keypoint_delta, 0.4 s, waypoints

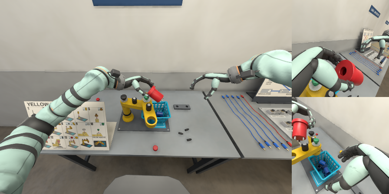R 234 283 323, -45 86 -22, -45 -1 89, 62, tips 12 2 104, 20 77 105, 5 77 105. L 16 273 320, 80 47 -38, -42 -2 -91, 46, tips 12 -10 105, 20 -68 105, 5 -68 105. Base. Head 2 40. Camera 633, 0 70 72, 100 0 0

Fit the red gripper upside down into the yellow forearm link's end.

R518508484524510502515511508t500500500i500500500m500501500 L528480499449547502454547465t503472494i498515498m500512497 B500500500
